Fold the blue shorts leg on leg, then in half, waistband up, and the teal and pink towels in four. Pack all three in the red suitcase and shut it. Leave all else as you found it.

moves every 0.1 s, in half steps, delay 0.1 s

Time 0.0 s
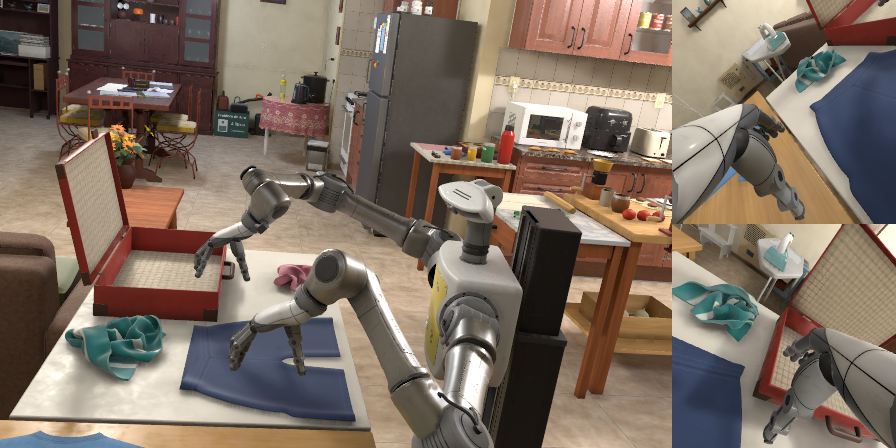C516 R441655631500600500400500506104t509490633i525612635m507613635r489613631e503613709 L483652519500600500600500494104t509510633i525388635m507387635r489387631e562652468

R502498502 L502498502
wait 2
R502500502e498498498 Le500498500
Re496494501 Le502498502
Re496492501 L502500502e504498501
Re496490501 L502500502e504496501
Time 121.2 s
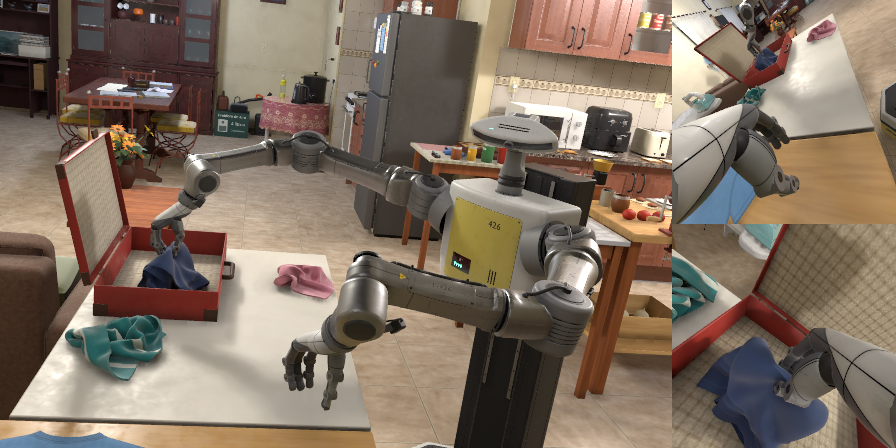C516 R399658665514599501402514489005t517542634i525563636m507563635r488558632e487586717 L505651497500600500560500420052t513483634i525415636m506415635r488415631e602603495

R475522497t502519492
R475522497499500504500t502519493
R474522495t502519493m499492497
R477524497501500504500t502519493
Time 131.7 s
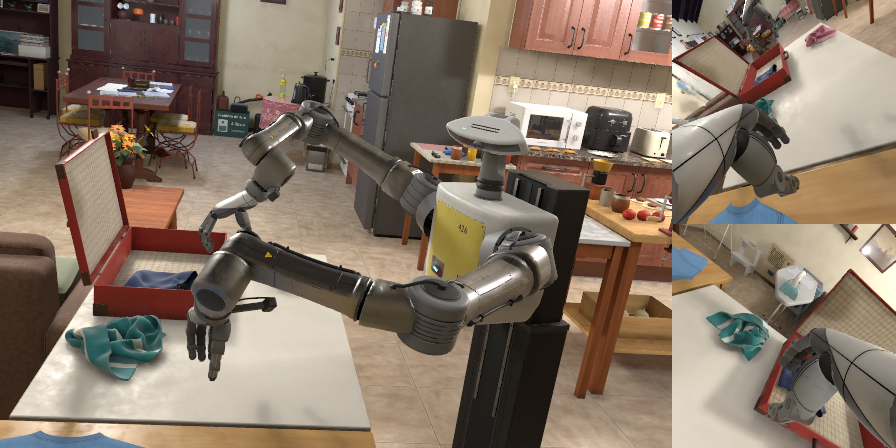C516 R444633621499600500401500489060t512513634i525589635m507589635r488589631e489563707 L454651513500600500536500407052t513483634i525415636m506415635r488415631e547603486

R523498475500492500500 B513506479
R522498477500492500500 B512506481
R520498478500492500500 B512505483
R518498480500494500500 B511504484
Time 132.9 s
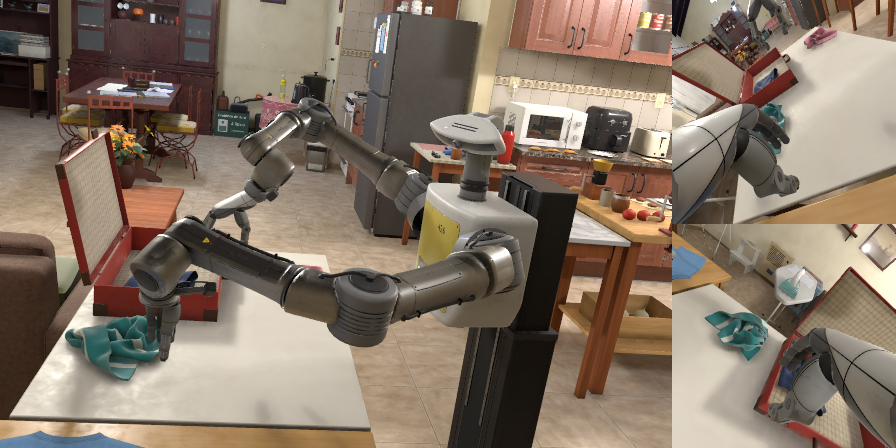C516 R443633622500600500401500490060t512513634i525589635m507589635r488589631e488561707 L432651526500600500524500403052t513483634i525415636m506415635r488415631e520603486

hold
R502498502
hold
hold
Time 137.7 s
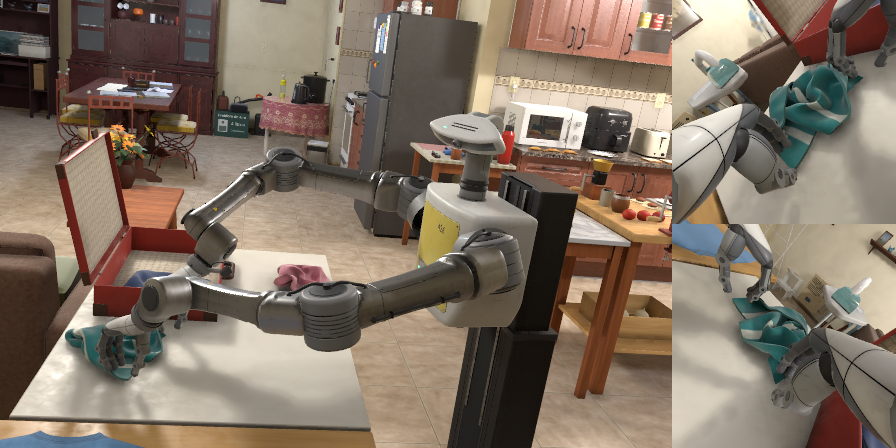C516 R414681604496600498412495453023t516533633i525572635m506573635r488572631e472595690 L405680551497600502588503452033t515473634i525425635m506424635r489424631e509616503

R486510491500500500500i500502501 L502514502
R495518497 L502518502
R502518500500500500500t500499500 L502516502
R502512502502500500500 L502510500
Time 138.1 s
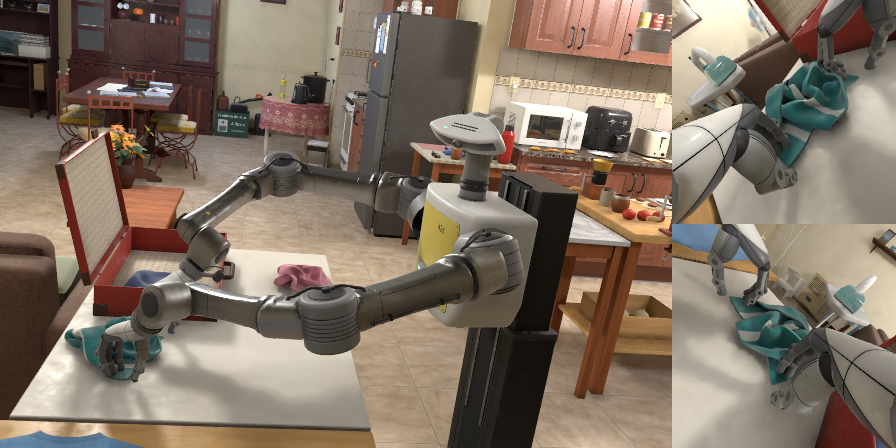C516 R411683602496600498412496453029t515528634i525573636m507574636r488574631e471598687 L405683552497600502588503452033t515474634i525425635m506424635r489424631e509618504

R502508502m500499500 L504504499
hold
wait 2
Rt500502500i500499500r500497500 Lt500498500i500502500m500502500r500502500
Rt501507498i500497499m500498499r500494500 L502502500t500496500m500501500r500505500
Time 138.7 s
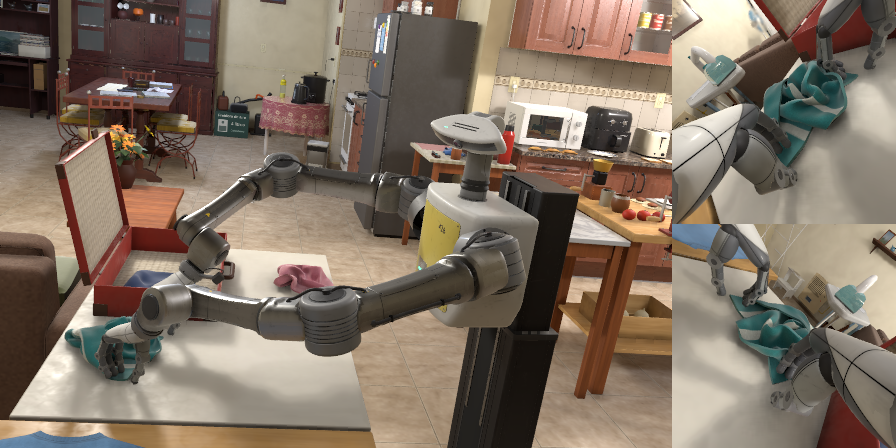C516 R411684602496600498412495453029t515528634i525573635m506573635r488574631e471598686 L405684552497600502588504452033t515474634i525425635m506424635r489424631e509619504

Rt500502500i500499500m500499500r500498500 Lt500500501i500501500r500501500
Rt500505499i500497500m500498500r500496500 Lt500499500r500501500
Rt500508498i499495499m500498500 Lt500493498i500505499m500502500r500503500
Rt500498500i500500501m500500501r500502500 Lt500499500i500499500m500499500r500499500
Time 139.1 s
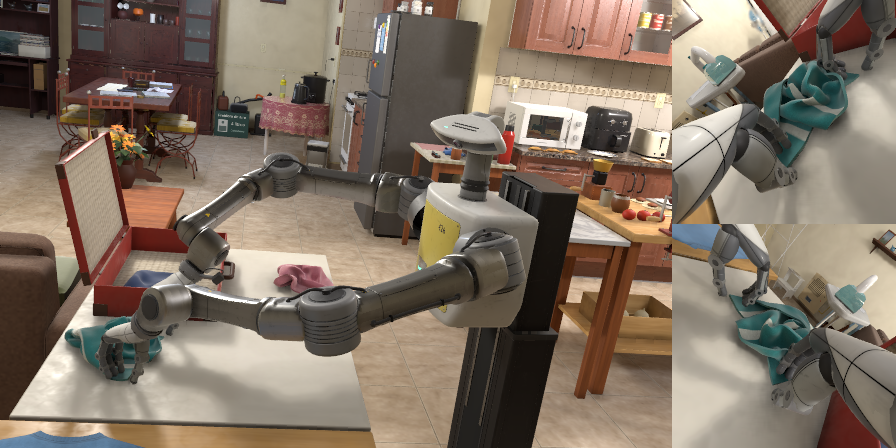C516 R411684602496600498412495453023t516532634i525571635m507572635r488570631e471599686 L405684552497600502588504452031t515472634i525426635m506425635r489427631e509619504

Rt499497501i500501500r500501500 Lt500496500i500501500m500501500r500502500
Rt499500500i500499499m500500501r500498500 Lt500492499i499504500m500502500r500502500
Rt500498501i501500500r501500500 Lt501485495i499508498m500504499
Rt500501500i500499500r500499500 Lt501486496i499509498m500505499r500503500
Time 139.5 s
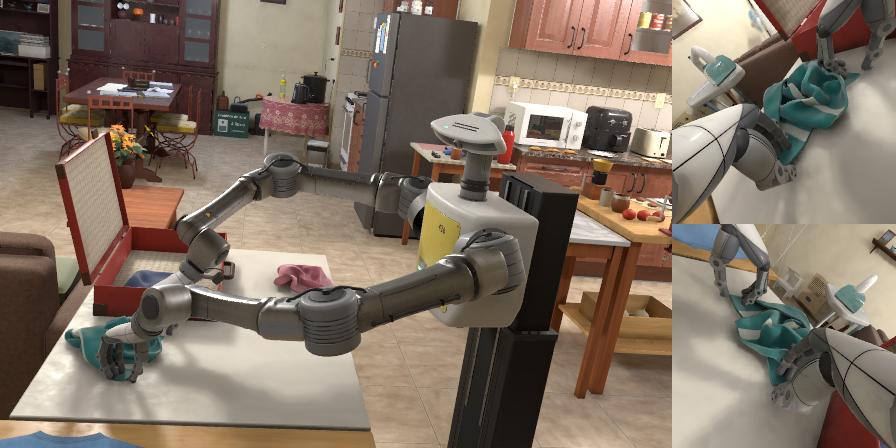C516 R411684602496600498412495453021t516533634i524569635m507571635r488569631e471599686 L405684552497600502588504452023t516466634i525428635m506426635r489429631e509619504

R502504502t500505499i500497500m500499500r500498500 Lt500491497r500503500
Rt500501501i500500501m500498501r500499500 Lt499496499
Rt500501500i500501500m500500501r500498500 Lt499497500i500503500m500502501r500502500
Rt500506498i500496499m500498499r500498500 Lt499499500m500502500
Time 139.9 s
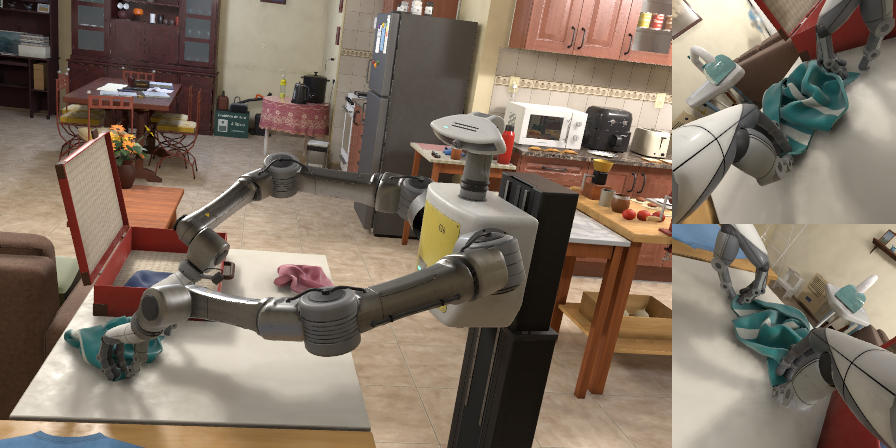C516 R411684602496600498412495453017t516536633i525568635m507570635r489567631e471599686 L405685552497600502588504452004t518454630i524435633m506431633r489433631e509619504

R504506501t500501500i500498500m500498500r500499500 Lt499497499i500504499m500503500r500502500
Ri500501500m500499500r500499500 Lt499496499i500504499m500503500r500503500
Rt500503499i500499499m500499500 L502502500t499497499
Rt501512496i499495498m500497499r500498500 Lt499498500
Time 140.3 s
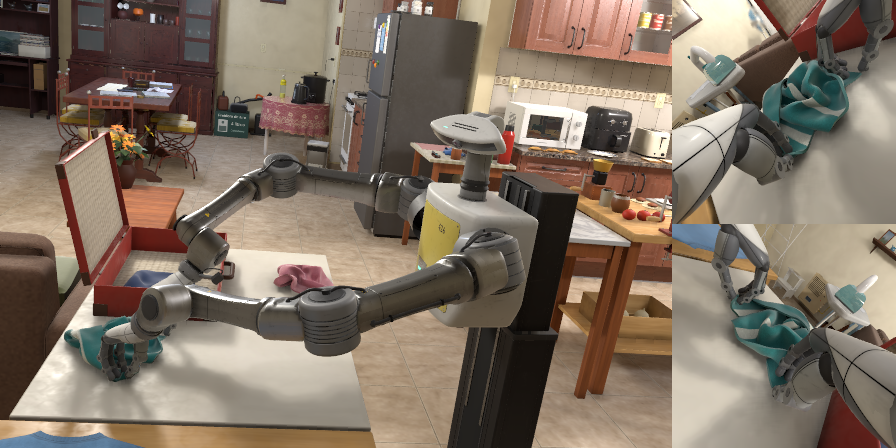C516 R411684602496600498412495453015t516537634i525567635m507568635r489566631e471599686 L405685552497600502588504452003t518454630i524436634m506433634r489435631e509619504

R502504502t501515495i499493498m500496499 Lt499499500i500502500r500501500
Rt500510497 Lt499501501i500501500
Rt499505499 Lt499496499i500504499m500502500r500501500
Rt499502499i500498500m500498500r500499500 L502502502t500494498i500505499m500503500r500501500
